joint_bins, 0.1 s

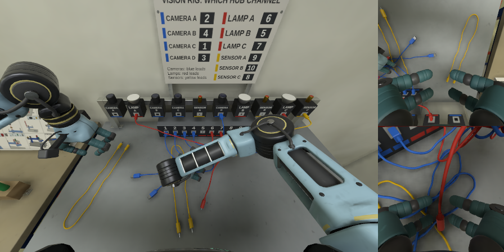R joints 82 2 -113 103 -126 99 54, 400 -16 21, 48 -35 -80, -59 -81 0, 25, tips 19 -21 109, 19 21 109, -19 20 109, -19 -21 109. L joints 83 79 -62 131 -77 106 143, 346 288 236, -1 0 -100, 0 100 0, 25, tips 19 21 109, 19 -21 109, -19 -21 109, -19 21 109. Torso joints 735. Base. Head 0 47. Camera 133 2 575, 68 0 -73, 0 -100 0

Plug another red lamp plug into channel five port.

128 128 128 128 128 128 128 42 128 132 128 128 124 128 128 124 128 128 133 128 128 128 128 128 128 128 128 59 128 128 128 128 128 128 128 128 128 128 128 128 128 128 128 128 128 128
